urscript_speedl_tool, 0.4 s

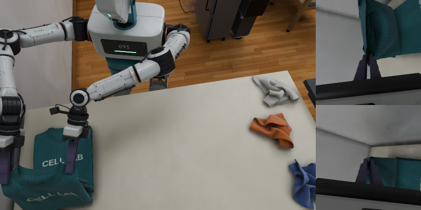R -542 794 125, -16 57 -80, -10 80 59, 9. L -325 794 160, -21 56 -80, -9 80 59, 9. Base. Camera 1871, -2 89 46, 100 2 0

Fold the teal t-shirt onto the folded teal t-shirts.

speedl(in_tool([0.001, 0.098, -0.001, -0.05, -0.01, -0.01]), a=5) # right
rq_move(244) # right
speedl(in_tool([0.001, 0.099, -0.003, -0.07, -0.01, -0.02]), a=5) # left
rq_move(245) # left
set_base([0.000, 0.000, 0.000])
